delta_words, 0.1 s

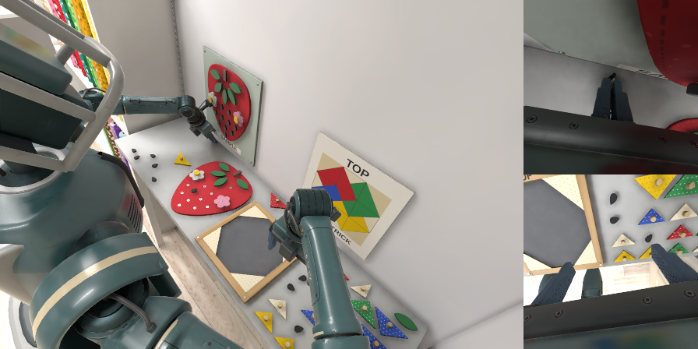R 122 573 301, 0 100 1, 72 0 -69, 110. L -148 708 922, 35 88 32, 67 0 -74, 4. Base. Camera 742, 7 70 71, 100 -9 0

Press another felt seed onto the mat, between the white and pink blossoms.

R right 0 L left 1 down 9 away 3 tipaway 0 open 3 B500500500
